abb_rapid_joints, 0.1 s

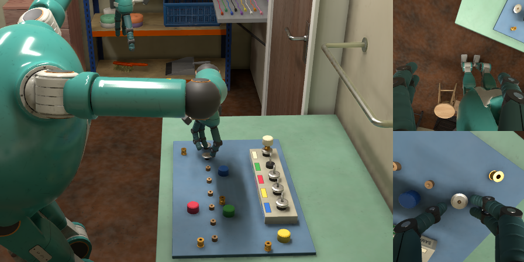R joints 101 50 -84 100 -92 77 147, 484 -98 49, 0 -1 -100, -26 97 -1, 37, tips 0 -28 146, 12 26 146, -12 26 146. L joints 126 86 -69 130 -55 97 -14, 323 207 313, 0 0 -100, 0 -100 0, 126, tips 0 75 145, 12 -74 147, -12 -74 147. Torso joints 430. Base. Camera -6 -1393 880, 29 82 -49, 94 -33 0
T_ROB_R: MoveAbsJ [100.7,50.0,-84.4,99.9,-92.0,77.1,147.0], vmax, fine, tool0;
T_ROB_R: g_MoveTo 36.6;
T_ROB_R: Set_thumb [0.0,-27.6,145.7];
T_ROB_R: Set_index [11.5,26.2,146.3];
T_ROB_R: Set_middle [-11.5,26.0,146.4];
T_ROB_L: MoveAbsJ [126.3,86.4,-68.8,130.4,-55.0,97.3,-14.3], vmax, fine, tool0;
T_ROB_L: g_MoveTo 126.1;
T_ROB_L: Set_thumb [0.0,75.1,145.4];
T_ROB_L: Set_index [11.5,-74.1,146.5];
T_ROB_L: Set_middle [-11.5,-74.1,146.5];
Set_torso [430.4];
Set_base [0.0,0.0,0.0];

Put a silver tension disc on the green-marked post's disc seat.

T_ROB_R: MoveAbsJ [99.7,49.5,-84.8,99.4,-93.0,76.3,147.0], vmax, fine, tool0;
T_ROB_R: g_MoveTo 35.7;
T_ROB_R: Set_thumb [0.0,-26.1,145.6];
T_ROB_R: Set_index [11.5,24.9,146.4];
T_ROB_R: Set_middle [-11.5,24.6,146.4];
